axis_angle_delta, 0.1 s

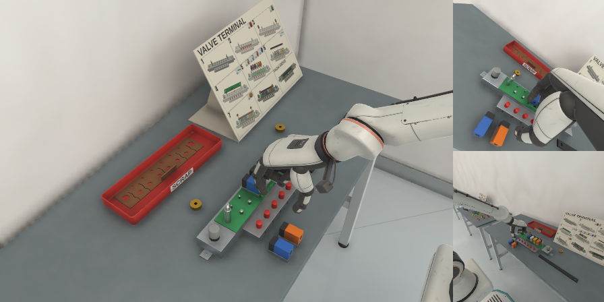R 537 21 930, 2 0 -100, 100 -7 2, 43, tips 21 22 176, 21 111 178, 9 62 106, -14 57 94, -31 55 84. Base. Camera 306 631 1695, 38 -61 -69, -86 -51 -1

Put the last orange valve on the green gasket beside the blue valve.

position: -3.8 1.9 -1.6; rotation: 0.24 0.96 0.13 0.9; thumb: 0.0 0.0 0.0; index: 0.0 0.1 0.0; middle: 0.0 0.0 0.0; ring: 0.0 0.0 0.0; little: 0.1 0.0 0.0
